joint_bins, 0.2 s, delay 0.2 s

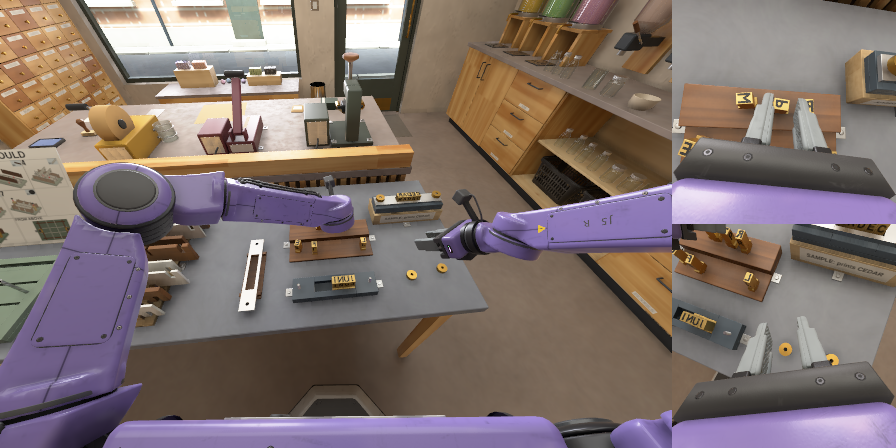R joints 168 18 -9 134 79 -17 62, 473 -236 997, 52 37 -77, 57 -82 0, 33. L joints 111 10 57 92 47 66 78, 611 -3 941, 66 0 -75, -1 -100 0, 27. Torso joints 744. Base. Camera 128 -1 1458, 66 -1 -75, -1 -100 0

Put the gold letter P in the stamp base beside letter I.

128 128 128 128 128 128 128 90 121 127 125 125 121 125 134 73 128 128 128 128
